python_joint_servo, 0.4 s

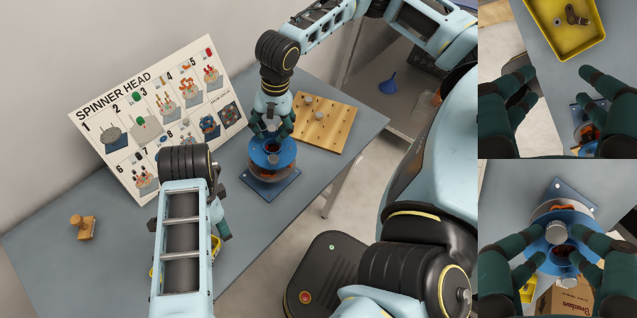R joints 101 24 -96 103 102 -82 -124, 413 -14 161, -3 8 -100, -93 -37 0, 29, tips 18 -23 131, 19 23 131, -19 22 131, -19 -22 131. L joints 128 72 -122 125 -79 87 25, 386 275 175, 0 0 -100, 91 -42 0, 46, tips 19 31 131, 19 -31 131, -19 -32 131, -19 31 131. Torso joints 663. Base. Camera 184 406 739, 36 -44 -82, -82 -57 -5
right.servo_j([1.759, 0.426, -1.675, 1.806, 1.773, -1.434, -2.164])
right.gripper.move(0.029)
right.move_thumb(0.018, -0.023, 0.131)
right.move_index(0.019, 0.023, 0.131)
right.move_middle(-0.019, 0.022, 0.131)
right.move_ring(-0.019, -0.022, 0.131)
left.servo_j([2.236, 1.253, -2.136, 2.185, -1.372, 1.515, 0.438])
left.gripper.move(0.046)
left.move_thumb(0.019, 0.031, 0.131)
left.move_index(0.019, -0.031, 0.131)
left.move_middle(-0.019, -0.032, 0.131)
left.move_ring(-0.019, 0.031, 0.131)
torso.move(0.663)
base.move(0.000, 0.000, 0.000)

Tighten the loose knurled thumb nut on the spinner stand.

right.servo_j([1.722, 0.417, -1.646, 1.799, 1.774, -1.487, -2.671])
right.move_index(0.019, 0.022, 0.131)
right.move_ring(-0.019, -0.022, 0.130)
left.servo_j([2.234, 1.253, -2.138, 2.185, -1.375, 1.512, 0.438])
left.move_thumb(0.019, 0.031, 0.130)
left.move_index(0.019, -0.032, 0.131)
left.move_ring(-0.019, 0.032, 0.131)
torso.move(0.664)
